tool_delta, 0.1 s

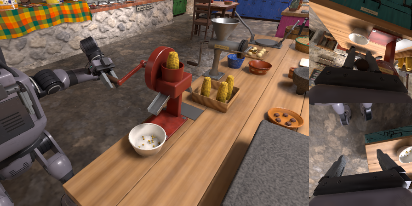R -390 315 389, 0 100 0, 61 0 79, 94. L -178 393 702, 52 66 -54, 61 15 78, 32. Camera 1445, -1 57 82, 100 1 0

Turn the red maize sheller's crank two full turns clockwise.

R499502501500500500500 L535537533500501497468
